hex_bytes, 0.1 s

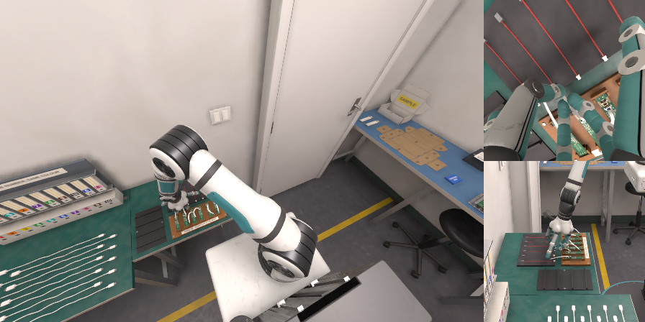R -330 884 410, -9 97 22, 36 24 -90, 7, tips 0 -11 144, 98 -32 141, 7 9 145, -7 10 145, -98 -32 141. Base. Camera 1731, 0 77 63, 100 0 0

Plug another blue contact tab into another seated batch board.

7F67F57F3800800800F53800800800800800800800800800800800800800800800800800800
